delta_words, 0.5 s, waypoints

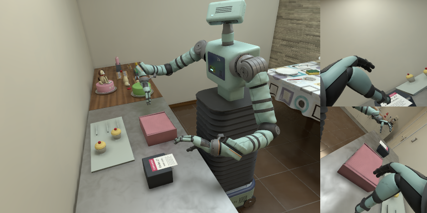R -124 561 1161, 0 100 0, 12 0 -99, 81, tips 13 -8 104, 17 86 105, 4 87 105. L 49 547 664, -79 51 34, 59 79 18, 72, tips 13 3 105, 18 -82 105, 3 -82 105. Base. Camera 713, -4 47 88, 100 9 0

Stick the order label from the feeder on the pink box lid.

R left 2 down 1 away 4 tipaway 0 close 1t500500500i500500500m500500500 L left 2 up 2 away 4 tipaway 0 close 1t500500500i500500500m500500500 B500499500
